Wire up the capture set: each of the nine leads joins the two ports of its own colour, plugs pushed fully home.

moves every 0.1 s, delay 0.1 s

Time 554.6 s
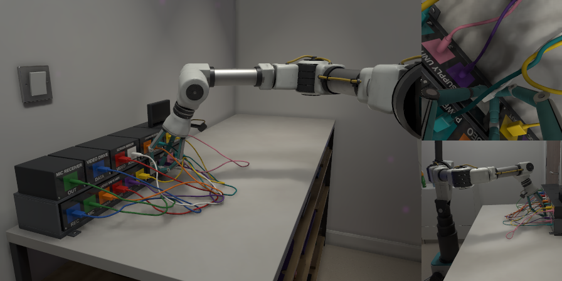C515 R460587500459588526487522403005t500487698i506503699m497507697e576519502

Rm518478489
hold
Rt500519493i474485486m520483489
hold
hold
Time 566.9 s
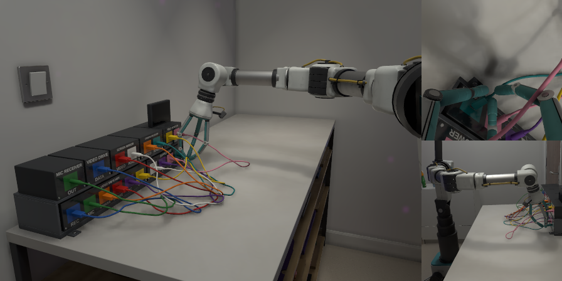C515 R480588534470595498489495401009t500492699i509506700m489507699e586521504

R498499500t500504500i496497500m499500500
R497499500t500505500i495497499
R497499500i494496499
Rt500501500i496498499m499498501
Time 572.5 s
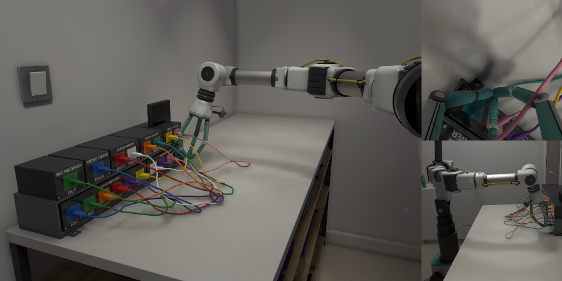C515 R480588535470596498489495401000t500496698i505505700m494507698e585521504

R494497501m531479482
hold
R493497500
hold
hold
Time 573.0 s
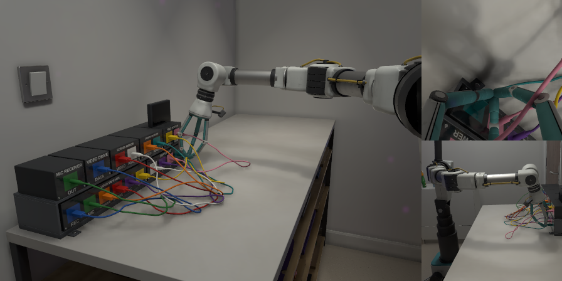C515 R480588535471596498489495401000t500497698i504505700m496507698e584521503

hold
R492497501
hold
R491496501
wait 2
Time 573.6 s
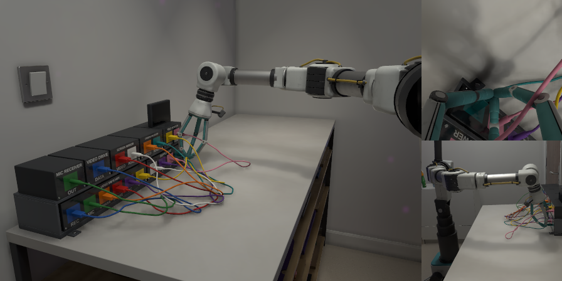C515 R479588535471596498489495401000t500497698i504506700m496507698e583521503

hold
R494496500
R496497500t500525488i465477479
R497497499t500518492i473482485m522483488
R498497499t500504498i491492495m507491497
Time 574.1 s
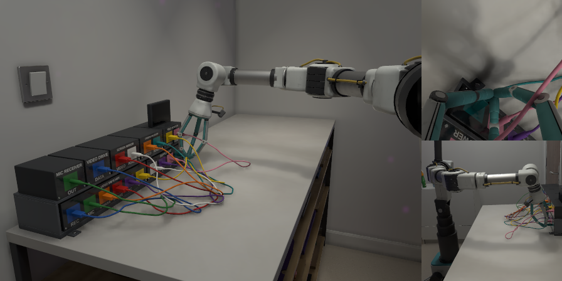C515 R480588535471596498489495401000t500497698i504505700m496507698e584521503

R498497498t500493501i504499499m496498501
R498497498t500492502i505500500m495498502
R499497498500502502500t500489502i508503500m491499502
R502498496499504502500i505503500
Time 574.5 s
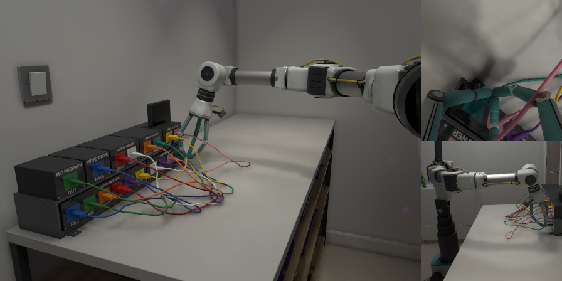C515 R479587535470595498489495401008t500490699i510505699m493507699e585521504

R504498495498506502500i505504500m490500501
R505497494498507501500i505504501
R504496494498507501500i501501500m493500500
R503495495498507501500i498499500
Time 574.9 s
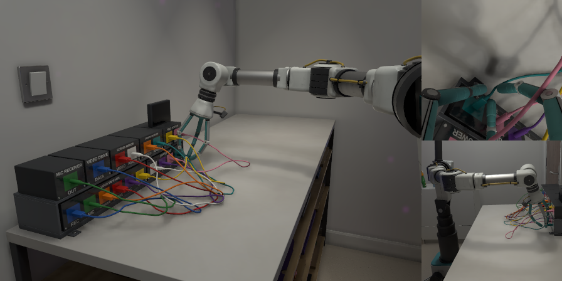C515 R480587534468595499484493402021t500485700i515508699m485507700e588521504

R502495496m502500500
Rm504501500
Rm505501500
R501498498
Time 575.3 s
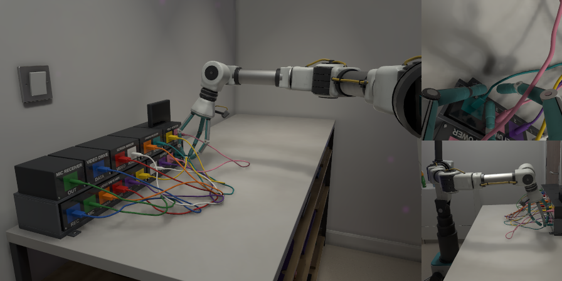C515 R480586533467594499478491403020t500485700i513507699m484507700e589521504

hold
hold
hold
R503492498t500499500i501501500m499500500
R504487498t500498500i502501500m498501500
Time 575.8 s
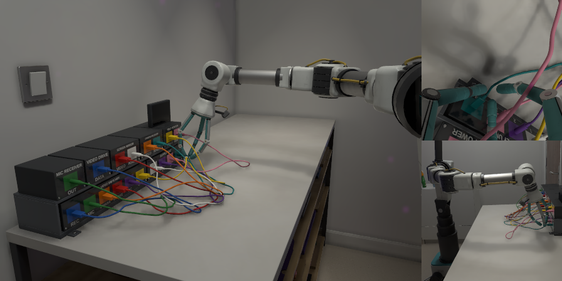C515 R481586533467594499478491403018t500484700i513507699m487508700e590521504

R506482497t500497500i503502500m497501500
R506482497i502501500m498501500
R506483496t500496500i503502500m496502500
R505483496t500498500m498501500
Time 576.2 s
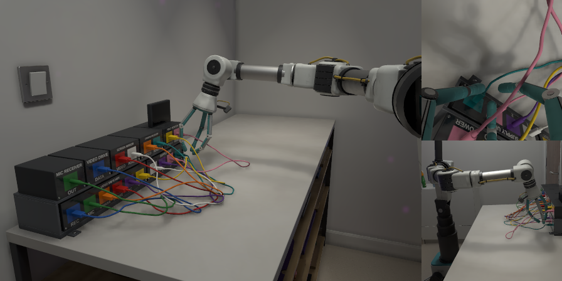C515 R483581532467594499478491403025t500481700i516509699m484509700e591519505

R503482496t500496500i503502500m497502500
R502481496t500498500
R501480496t500498500i502501500m498501500
R500479496
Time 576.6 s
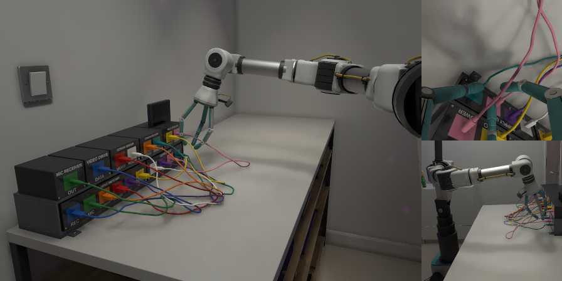C515 R483575531467594499478491403032t500477700i519511699m481511700e592517505

R500477497
R500475499
R500474500
R499472500t500498500i501501500m499501500
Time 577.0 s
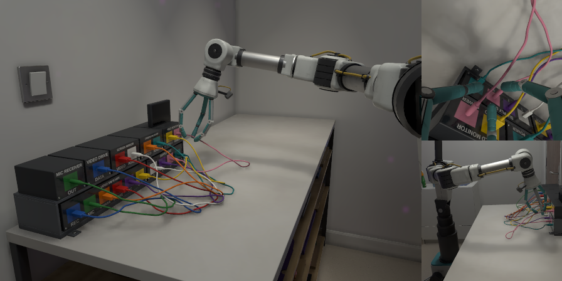C515 R483567531467594499478491403033t500477700i520511700m480511700e591515504

R500470499
R502469498
R503477498
hold
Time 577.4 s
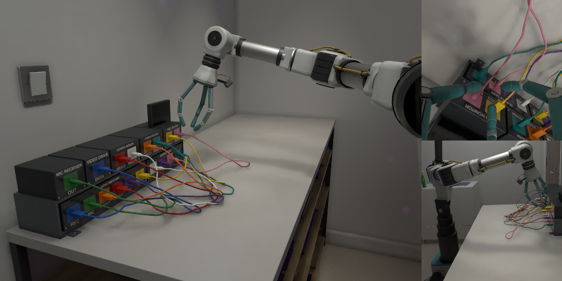C515 R483558531467594499478491403036t500475700i521512700m479512700e589512504

hold
hold
R505490494t500498500i502501500m498501500
R510482489t500493500i507504500m493504500e506493501
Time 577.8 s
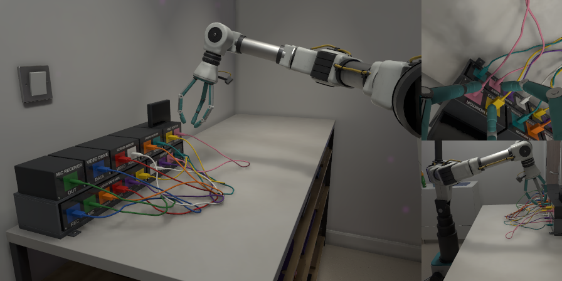C515 R484557531467594499478491403037t500475700i521512700m479512700e589512504

R514473481501501499500t500488500i511506500m489506500
R516469473501503498500t500484500i514508500m486508500
R515468465501505497500t500483500i515509500m485509500
R515470460502506496500t500483500i516509500m484509500
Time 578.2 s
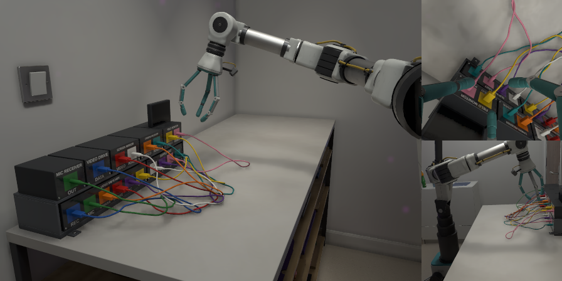C515 R488548524469595501475492404071t500457700i536521700m464521700e593508504

R515472457502507496500t500483500i516509500m484509500
R514474455502507496500t500483499i516509499m484509499
R514477454502507496500t500483499i516509499m484509499
R514479453502507496500t500483500i516509500m484509500
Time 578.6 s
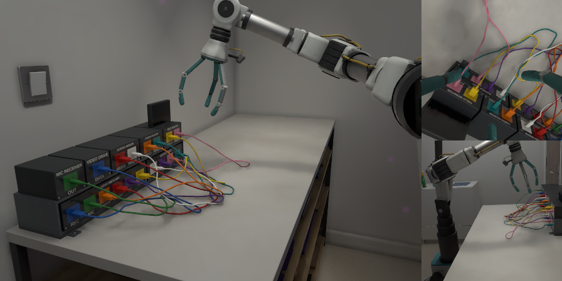C515 R493539510473596506466496406117t500435699i556532699m444532700e595505504

R515482453502506496500t500484500i514508500m485508500
R515485454501505496500t500489500
R514488461
R511491469e503494499
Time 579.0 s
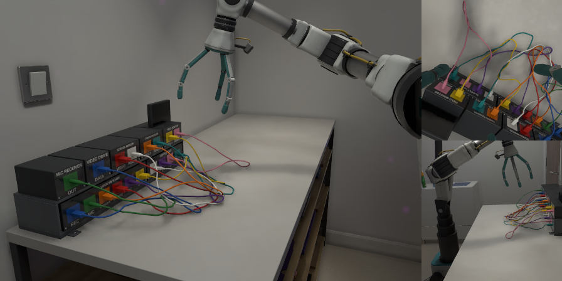C515 R498534496477597509461500408148t500419699i569540699m430540700e594502503

R508495480e503495499
R504497490500500500500e504498500
Re502503501
hold
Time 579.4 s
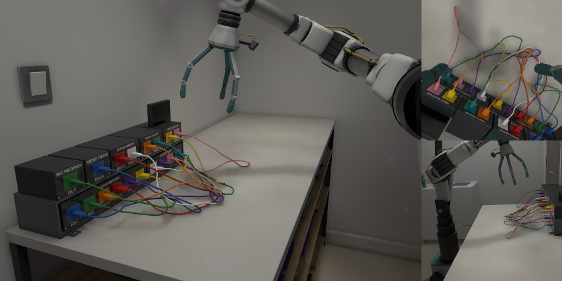C515 R500533490478597510460500408149t500419699i570540699m429540700e594500503

hold
R501499498
hold
hold
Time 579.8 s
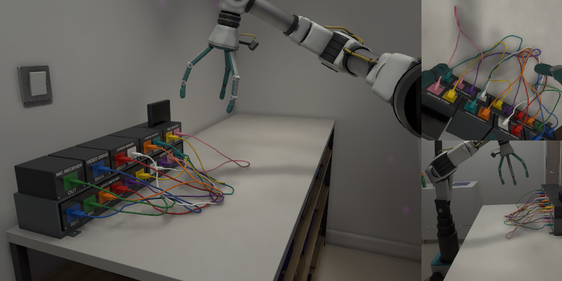C515 R500533490478597510460500408149t500419699i570540699m429540700e594501503

hold
hold
hold
hold
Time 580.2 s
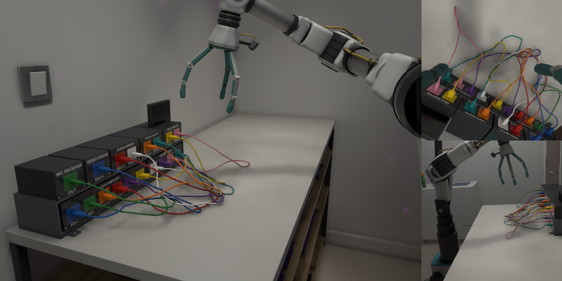C515 R500533490478597509460500408149t500419699i570540699m429540700e594501503

hold
hold
hold
hold
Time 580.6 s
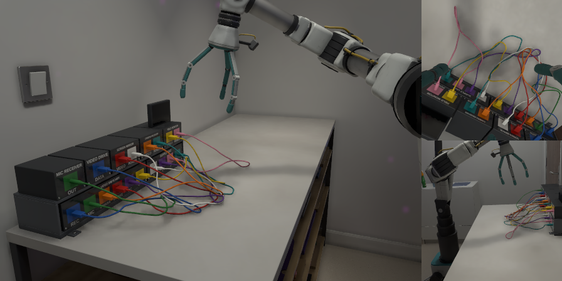C515 R500533490478597509460500408149t500419699i570540699m429540700e594501503

done
